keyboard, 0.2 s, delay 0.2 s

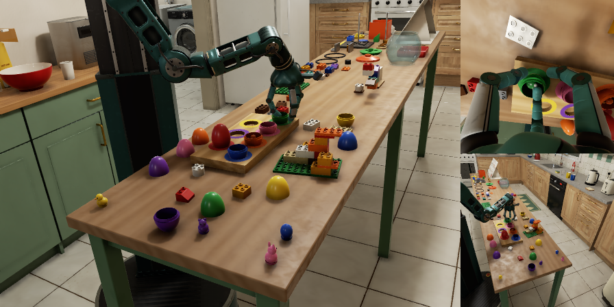R 143 432 1212, 0 100 0, -74 0 -67, 38, tips 0 -27 152, 24 14 153, -24 14 153. Base. Camera 487, -3 41 91, 100 8 0

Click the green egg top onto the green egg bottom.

> r12
